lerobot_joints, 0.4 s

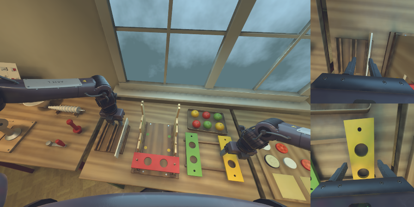R joints 86 80 -126 106 -52 -11 -62, 338 -411 44, 0 0 -100, -10 -99 0, 88. L joints 97 40 -122 95 -62 3 -43, 488 217 121, 0 0 -100, -13 -99 0, 36. Torso joints 860. Base. Head 0 50. Camera 133 -1 726, 64 0 -77, 0 -100 0
{"right_j1.pos": 86.4, "right_j2.pos": 80.1, "right_j3.pos": -125.6, "right_j4.pos": 105.6, "right_j5.pos": -52.1, "right_j6.pos": -10.5, "right_j7.pos": -62.1, "right_grip.pos": 80, "left_j1.pos": 97.0, "left_j2.pos": 39.8, "left_j3.pos": -122.3, "left_j4.pos": 94.7, "left_j5.pos": -61.6, "left_j6.pos": 3.0, "left_j7.pos": -43.3, "left_grip.pos": 32, "t1.pos": 859.6, "forward.pos": 0.0, "left.pos": 0.0, "turn_left.pos": 0.0, "pan.pos": 0.0, "tilt.pos": 50.0}

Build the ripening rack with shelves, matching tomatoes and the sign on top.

{"right_j1.pos": 78.9, "right_j2.pos": 78.1, "right_j3.pos": -121.7, "right_j4.pos": 102.7, "right_j5.pos": -48.3, "right_j6.pos": -11.1, "right_j7.pos": -63.0, "right_grip.pos": 44, "left_j1.pos": 97.0, "left_j2.pos": 39.8, "left_j3.pos": -122.4, "left_j4.pos": 94.8, "left_j5.pos": -61.6, "left_j6.pos": 3.0, "left_j7.pos": -43.3, "left_grip.pos": 32, "t1.pos": 860.1, "forward.pos": -0.1, "left.pos": 0.0, "turn_left.pos": 0.0, "pan.pos": 0.1, "tilt.pos": 50.0}
